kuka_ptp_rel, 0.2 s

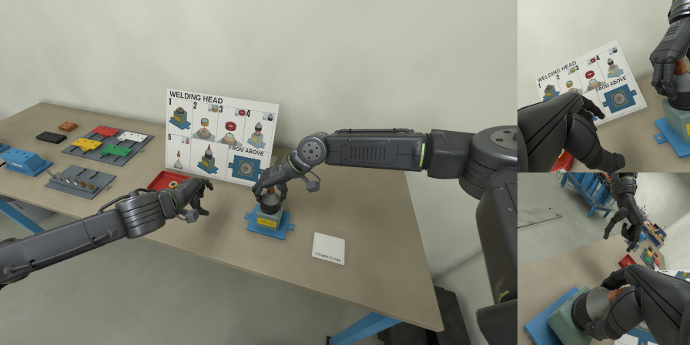R joints 92 42 -109 98 111 -40 -36, 502 -81 123, 0 0 -100, 18 98 0, 45, tips 12 10 105, 20 68 106, 5 67 105, -8 34 54, -18 33 48. L joints 58 54 -77 125 22 -51 80, 501 90 143, 20 -36 -91, -95 16 -28, 39, tips 13 -4 104, 13 -75 105, 6 -36 62, -8 -34 56, -18 -33 50. Torso joints 791. Base. Head -6 45. Camera 135 -8 603, 70 -7 -71, -11 -99 0

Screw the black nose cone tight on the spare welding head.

R: PTP_REL {A1 5.07, A2 -0.36, A3 -6.80, A4 6.63, A5 -24.40, A6 5.38, A7 39.09}
R: GRIP(29.1)
R: SET_thumb({thumb_x 0.1, thumb_y 5.0, thumb_z -3.0})
R: SET_index({index_x -0.1, index_y -5.1, index_z -2.1})
R: SET_middle({middle_x 0.4, middle_y -4.7, middle_z -1.6})
R: SET_ring({ring_x 0.0, ring_y 0.0, ring_z -1.4})
R: SET_little({little_x 0.0, little_y 0.5, little_z -1.5})
L: PTP_REL {A1 0.00, A2 -0.09, A3 -0.03, A4 -0.13, A5 0.00, A6 0.03, A7 -0.03}
L: GRIP(38.9)
